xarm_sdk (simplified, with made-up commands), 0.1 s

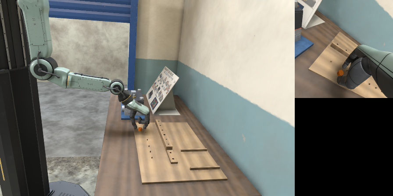R 510 181 838, 3 1 -100, 96 29 3, 18, tips 20 30 148, 20 82 150, 8 53 90, -13 48 80. Base. Camera 748 -782 1343, -20 92 -32, 97 23 7
arm.set_servo_cartesian([510.0, 181.0, 837.9, 178.0, -0.1, 107.1])
arm.set_gripper_position(132)
arm.move_thumb(19.6, 30.0, 148.3)
arm.move_index(20.3, 81.5, 149.9)
arm.move_middle(8.3, 52.5, 89.8)
arm.move_ring(-13.4, 48.0, 79.7)
base.move(0.0, 0.0, 0.0)

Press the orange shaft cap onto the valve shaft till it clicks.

arm.set_servo_cartesian([509.5, 182.3, 831.0, 177.8, 0.1, 107.1])
arm.set_gripper_position(133)
arm.move_thumb(19.7, 29.6, 148.3)
arm.move_index(20.1, 81.9, 149.9)
arm.move_middle(8.2, 52.4, 89.4)
arm.move_ring(-13.4, 47.9, 79.8)
base.move(0.0, -0.1, 0.0)
